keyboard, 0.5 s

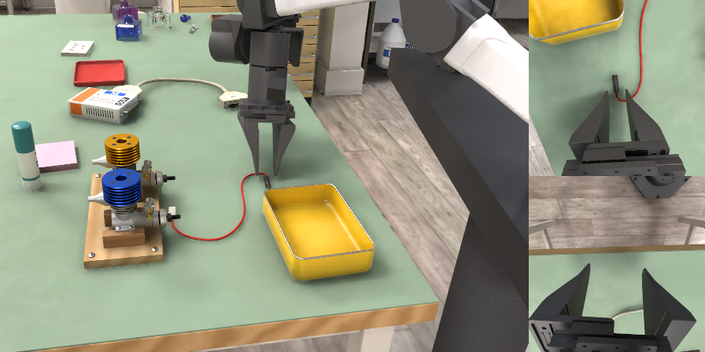R 75 376 1122, 0 100 -4, 9 -4 -100, 75. L 21 416 728, -2 96 -27, -99 -6 -12, 24. Camera 435, 2 51 86, 100 -4 0

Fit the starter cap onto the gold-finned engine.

L> d1 f4 x14
